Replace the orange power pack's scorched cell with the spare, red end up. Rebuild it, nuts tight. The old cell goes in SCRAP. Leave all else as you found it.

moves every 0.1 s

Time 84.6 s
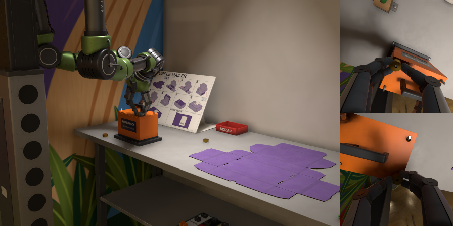C513 R466584629501600500594499465014t500484644i512514646m488516646e440526547 L459585665499600499592501462015t500517644i512484646m488486646e368526629

R499498499500454501500t500504499i500497499m500497499 L500499500501455498500t500496499i500503499m500503499
R499499499500476501500t500499500i500501500m500501500 L500499500501476499500t500501500i500499500m500499500
R499499500499507500500t500498500i500502500m500502500 L499499499500507499500t500502500i500498500m500498500
R500499500500533500500t500497500i500503500m500503500 L499499499500534500500t500503500i500497500m500497500
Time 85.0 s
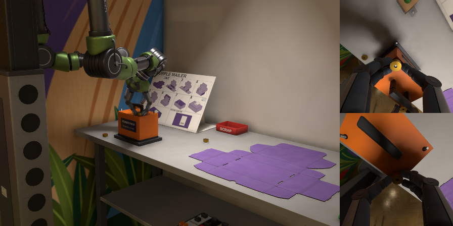C513 R466584629500600501600500501018t500482644i512516646m488518646e442526552 L459584665500600500600500498018t500518644i512483646m488484646e364526627

R500499500500551500500t500497500i500504500m500503500 L499499499500552500500t500503500i500496500m500496500
R500500500500560500500i500503500m500503500 L500499498500560499500m500497500
R499499500500563500500t500498500i500504500 L500499498499563499500i500497500m500495500
R499499500501564500500t500502501i500496500m500497500 L500499498499564499500t500498501i500504500m500503500
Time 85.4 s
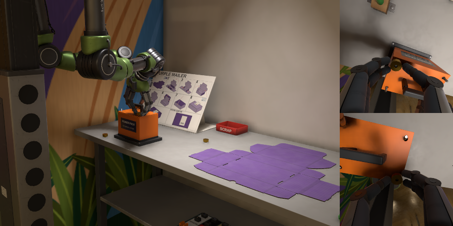C513 R467584629501600499587499451024t500479644i512520646m488521646e438526544 L459585665499600500586501448025t500521644i512479646m488481646e370526631

R499499500501564500500i500496500 L500498499499564499500
R500499500502561500500t500503501 L499498499499561499500t500497501
R499499500502545500500t500501500i500499500m500500501 L499498499499545499500t500501500i500501500m500499500
R499499500502527500500t500506498i500495499m500496499 L499499499499527500500t500496498i500503499m500503499
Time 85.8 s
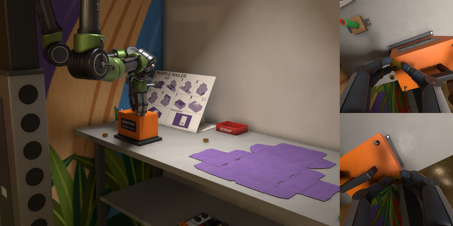C513 R467584629500600499532499405019t500481646i512517646m488518646e434525535 L458584665500600500529500404020t500519645i512482646m488483646e379524637

Rt500514494i500489496m500490496 Lt500489495i500509497m500508497
Rt500511496i500491497m500491497 L500499499t500482492i500515494m500514494
Ri500491496 Lt500486494i500512495m500512495
Rt500510496i500490496 Lt500490497i500510497m500510497
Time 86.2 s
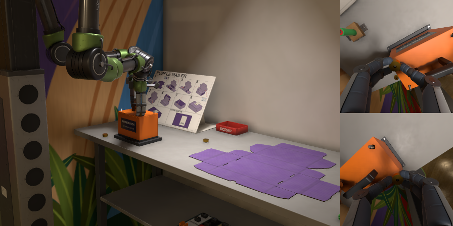C513 R467584629500600500522500402016t500484644i512516646m488517646e433525534 L458585665500600500519500402014t500515643i512484646m488485645e381524638

Lm500509497
Ri500491497
R499499499500497500500 L499499499500497500500
R499499499500481500500 L500499499500481500500
R499499499500462500500 L500499500500462500500
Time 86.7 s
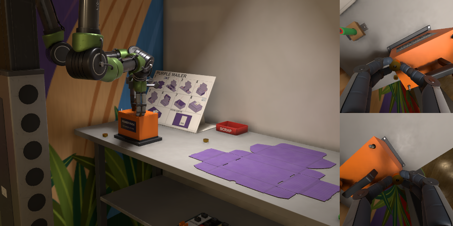C513 R467584629500600500526500404015t500484644i512515646m488517646e433525534 L459584665500600500523500403014t500516644i512484646m488485646e381524637

R498499499500447500500 L500499500500447500500
R498499499500439500500 L500499500500440500500
R498499499500437500500t500511496i500491497m500492498 L500499500500438500500
R499499499500436501500t500512495i500490496m500492497 L499499500500437499500t500489496m500509497
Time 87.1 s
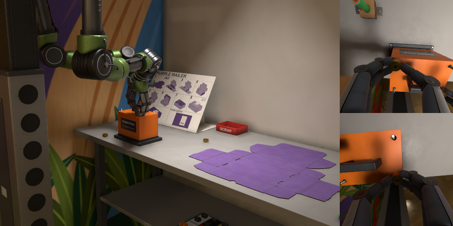C513 R466584629501600500570499429015t500484644i512515646m488516646e437526542 L459584665499600500568500427014t500516644i512484646m488486646e373525632

R499499499500436501500t500510496i500492497m500493498 L499499500501436499500t500487495i500510496m500510497
R499498499500439501500t500508497i500493498m500495498 L499499500501439499500t500490496i500508497m500508497
R499498499500454501500t500503499i500498499m500498499 L500499500501454499500t500497499i500503499m500502499
R499499499499476501500t500499500i500501500m500501500 L500499500500476499500t500501500i500499500m500499500
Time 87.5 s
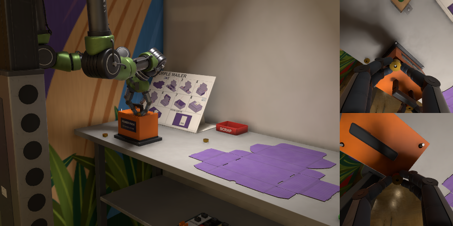C513 R466584629501600501599499488015t500483644i512515646m488516646e442526551 L459584665499600499599501485014t500516644i512484646m488486646e365526628

R499499499499507500500t500498500i500502500m500502500 L499499499500507499500t500502500i500498500m500498500
R500499500500533500500t500497500i500503500m500503500 L499500499500533499500t500503500i500497500m500497500
R500499500500551500500t500496500i500504500m500504500 L499500498501551499500t500504500i500496500m500496500
R500499500501560500500t500495500i500507500m500505500 L500499498500560499500m500496500
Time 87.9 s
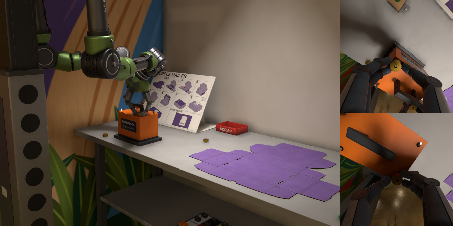C513 R466584629501600500597499475022t500480645i512518646m488519646e441526549 L459585665499600500596501472022t500520644i512481646m488482646e366526628

R499499500501563500500t500496501 L500499498500563499500t500502500
R499499500501564500500t500503501i500496501m500497501 L500498499499564499500t500498501i500504500m500503500
R499499500501564500500t500503501i500496501m500496501 L500499499499564499500
R500499500501561500500t500505500i500495500 L500499499499561500500t500497501
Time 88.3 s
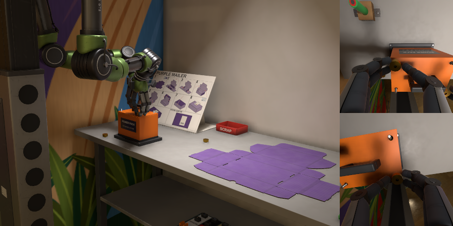C513 R466584629501600499565499424025t500478645i512521647m488521647e435526539 L459585665500600500563501422023t500521645i512481646m488481646e375525634

R499499500502545500500t500502499m500498499 L500499499499546500500t500499500i500501500m500499500
R499499500502524500500t500509497i500493498m500493498 L500498499499524500500t500494497i500505498m500504498
R499499500501493500500t500503499i500497499m500496499 L500499499499493500500t500487494i500511496m500510496
R498500499500466500500t500509497i500492497m500491497 L499499499500467500500t500482492i500515494m500515495
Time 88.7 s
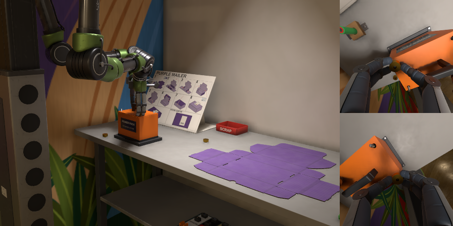C513 R467584629500600500528500404016t500483644i512516646m488517646e434525534 L459585665500600500525500403016t500516644i512484646m488483646e381524637

R498499499500448500500t500512495i500490496m500489496 L499499500500449500500t500485493
R498499499500440500500t500511496i500491497m500490497 L500499500500440500500t500485494i500514495m500515495
R498499499501437501500t500511496 L500499500500437500500
R499499499500436501500t500512495 L500499499500435500500t500484493
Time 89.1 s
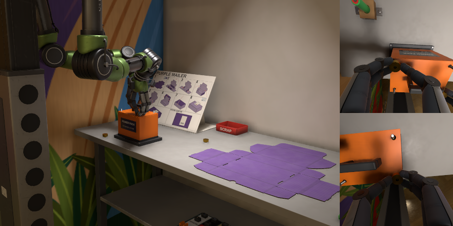C513 R466584629501600499570499429014t500484644i512515646m488516646e437526542 L459585665499600500567500426013t500515643i512485645m488485646e373525632

R499499499500436501500t500512496 L499499499500435499500
R499499499500439501500t500509497i500494498m500494498 L499499499500438499500t500488495i500510496m500510496
R499499499500455501500t500503499i500498499m500498499 L499498499500454498500t500496499i500503499m500504499
R499499499500476501500t500499500i500501500m500501500 L500499499501476498500t500501500i500499500m500499500
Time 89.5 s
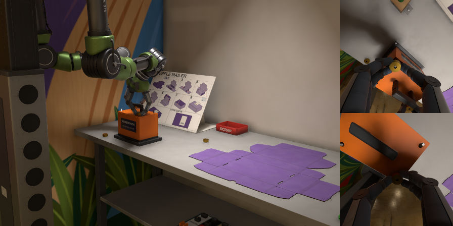C513 R466584629501600500600499494015t500484644i512515646m488516646e442526551 L459585666499600499600501490014t500516644i512485645m488485646e365526628

R499499500500507500500t500498500i500502500m500502500 L499499498501507499500t500502500i500498500m500498500
R500499500500533500500t500497500i500503500m500503500 L499499497501533500500t500503500i500497500m500497500
R500499500500551500500t500496500i500504500m500504500 L499499497500551500500t500503500i500497500m500497500
R500500500500560500500t500495500i500506500m500505500 L500499498500559499500i500497500m500497500
